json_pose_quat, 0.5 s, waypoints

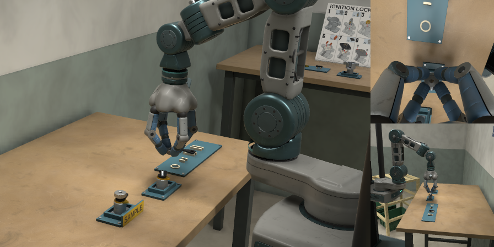R 477 22 93, 0 0 -100, -90 43 0, 19, tips 0 -19 156, 18 0 157, 0 18 157, -20 0 157. Camera -353 1112 594, 56 -77 -31, -80 -60 6
{"arm": {"position": [0.477, 0.022, 0.093], "rotation": [0.000, 0.533, -0.846, 0.003], "gripper": 0.019, "thumb": [0.000, -0.019, 0.156], "index": [0.018, 0.000, 0.157], "middle": [0.000, 0.018, 0.157], "ring": [-0.020, 0.000, 0.157]}}

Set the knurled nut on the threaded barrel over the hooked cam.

{"arm": {"position": [0.462, 0.070, 0.079], "rotation": [0.000, 0.653, -0.757, 0.000], "gripper": 0.004, "thumb": [0.000, -0.010, 0.152], "index": [0.000, 0.000, 0.148], "middle": [0.000, 0.002, 0.148], "ring": [-0.003, 0.000, 0.148]}}
